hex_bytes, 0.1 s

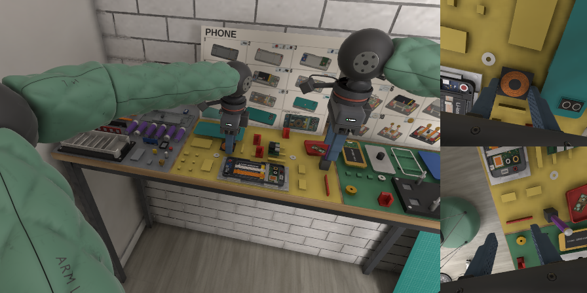R 263 355 461, 1 100 -1, 22 0 98, 50. L 44 471 614, 0 100 -1, 21 1 98, 43. Camera 488, 2 62 79, 100 -3 0

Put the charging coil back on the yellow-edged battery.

8008008008008008008BD7ED7F07B4800800800A38
